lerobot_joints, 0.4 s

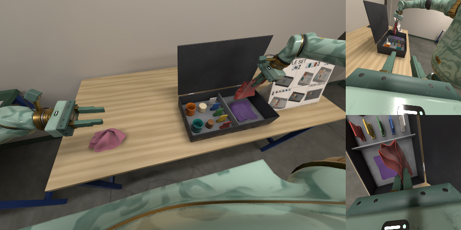R joints 107 70 -121 67 -89 77 -122, 493 -552 196, 18 16 -97, 98 -1 18, 3. L joints 60 70 -74 108 -36 61 -114, 398 171 282, -2 -98 -18, -100 2 0, 40. Torso joints 378. Base. Head -14 55. Camera 122 -17 604, 56 -14 -82, -24 -97 0
{"right_j1.pos": 107.4, "right_j2.pos": 70.4, "right_j3.pos": -120.7, "right_j4.pos": 66.8, "right_j5.pos": -88.5, "right_j6.pos": 76.9, "right_j7.pos": -122.0, "right_grip.pos": 3, "left_j1.pos": 60.4, "left_j2.pos": 70.4, "left_j3.pos": -74.0, "left_j4.pos": 108.4, "left_j5.pos": -36.1, "left_j6.pos": 60.9, "left_j7.pos": -114.1, "left_grip.pos": 36, "t1.pos": 378.1, "forward.pos": 0.0, "left.pos": 0.0, "turn_left.pos": 0.0, "pan.pos": -13.9, "tilt.pos": 55.0}

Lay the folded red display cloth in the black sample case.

{"right_j1.pos": 101.0, "right_j2.pos": 68.4, "right_j3.pos": -119.2, "right_j4.pos": 61.6, "right_j5.pos": -83.7, "right_j6.pos": 72.3, "right_j7.pos": -125.2, "right_grip.pos": 0, "left_j1.pos": 60.4, "left_j2.pos": 70.5, "left_j3.pos": -74.0, "left_j4.pos": 108.4, "left_j5.pos": -36.0, "left_j6.pos": 60.9, "left_j7.pos": -114.1, "left_grip.pos": 36, "t1.pos": 378.1, "forward.pos": 0.2, "left.pos": 0.0, "turn_left.pos": 0.0, "pan.pos": -13.8, "tilt.pos": 55.0}
